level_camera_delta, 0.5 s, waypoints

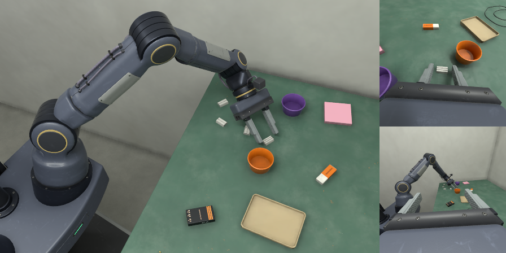R -196 606 114, 34 7 94, 94 1 -34, 110. L 147 895 637, 41 63 -66, -85 0 -52, 46. Camera 920, -7 80 60, 100 8 0

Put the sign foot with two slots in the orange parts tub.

R500500500500500500500 L501506499500500500458
